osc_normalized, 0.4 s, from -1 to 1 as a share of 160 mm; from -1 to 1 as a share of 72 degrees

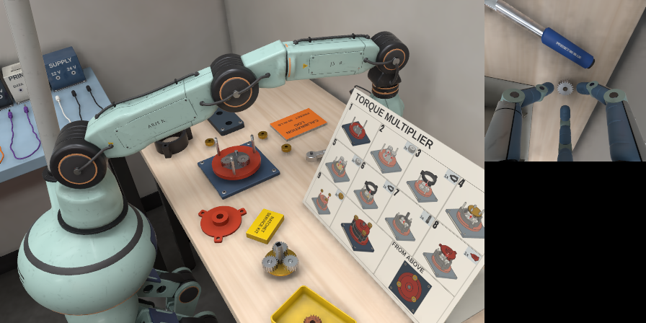R 649 -203 54, 1 0 -100, 96 -29 1, 42, tips 0 -29 147, 25 14 146, -25 15 146. Base. Camera -3 -933 791, 27 74 -62, 89 -44 -14

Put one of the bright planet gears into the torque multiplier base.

[0.005, -0.031, -0.010, -0.001, 0.008, -0.006, 0.41, 0.000, 0.000, 0.000, 0.000, 0.000, 0.000, 0.000, 0.000, 0.000, 0.000, 0.000, 0.000]
